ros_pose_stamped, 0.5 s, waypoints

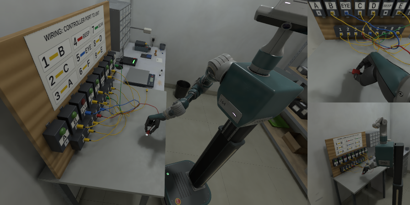R 371 -168 855, 42 41 -81, 73 -68 3, 3, tips 15 34 124, 16 59 125, 6 44 65, -9 41 58, -21 40 52. Base. Camera 610 337 1562, -32 -69 -65, -94 30 15
pose: {position: {x: 0.3707, y: -0.1679, z: 0.8553}, orientation: {x: -0.869, y: -0.386, z: -0.291, w: 0.109}}
gripper: {position: 0.0028}
thumb: {thumb_x: 0.0151, thumb_y: 0.0336, thumb_z: 0.1236}
index: {index_x: 0.0160, index_y: 0.0589, index_z: 0.1252}
middle: {middle_x: 0.0065, middle_y: 0.0439, middle_z: 0.0647}
ring: {ring_x: -0.0094, ring_y: 0.0407, ring_z: 0.0577}
little: {little_x: -0.0210, little_y: 0.0399, little_z: 0.0520}
base: {forward: 0.0000, left: 0.0000, turn_left: 0.000}

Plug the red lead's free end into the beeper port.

pose: {position: {x: 0.4034, y: -0.2294, z: 0.8923}, orientation: {x: -0.917, y: -0.239, z: -0.318, w: -0.006}}
gripper: {position: 0.0000}
thumb: {thumb_x: 0.0190, thumb_y: 0.0620, thumb_z: 0.1107}
index: {index_x: 0.0216, index_y: 0.0305, index_z: 0.1113}
middle: {middle_x: 0.0064, middle_y: 0.0443, middle_z: 0.0638}
ring: {ring_x: -0.0104, ring_y: 0.0415, ring_z: 0.0569}
little: {little_x: -0.0210, little_y: 0.0408, little_z: 0.0513}
